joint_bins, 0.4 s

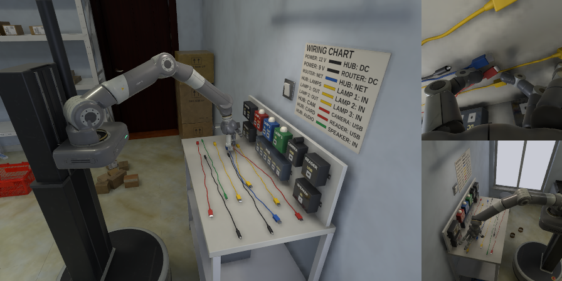R joints -42 64 -16 68 -5 48 -53, 691 361 8, 20 -5 -98, 32 95 2, 34, tips 0 -30 158, 30 125 156, 0 27 160, -30 125 157. Torso joints 780. Camera 507 -860 671, 4 89 -45, 100 -4 -1

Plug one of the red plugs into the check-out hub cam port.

128 130 128 127 128 127 129 57 128 128 128 128 128 128 128 128 128 128 128 128 128
